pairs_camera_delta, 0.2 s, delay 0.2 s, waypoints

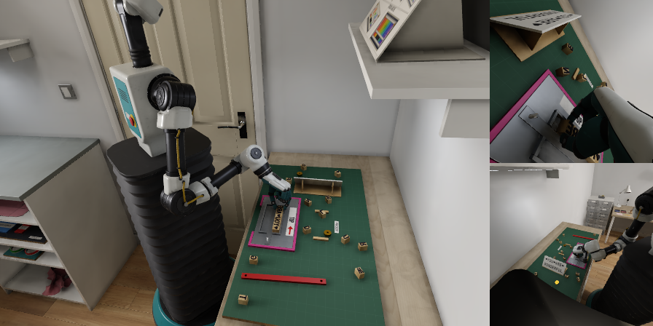R 135 165 1140, 1 98 21, 97 4 -22, 10, tips 15 29 124, 15 63 125, 7 45 63, -10 43 56, -22 42 51. Base. Camera 789, -9 -85 -52

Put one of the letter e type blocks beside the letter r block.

position x=+0 y=+1 z=-1 rotation rx=+0.4 ry=+0.2 rz=-0.5 grip=-1 thumb thumb_x=+0 thumb_y=-1 thumb_z=+0 index index_x=+0 index_y=+1 index_z=+0 middle middle_x=+0 middle_y=+0 middle_z=+0 ring ring_x=+0 ring_y=+0 ring_z=+1 little little_x=+0 little_y=+0 little_z=+0 | base forward=+0 left=+0 turn_left=+0.0
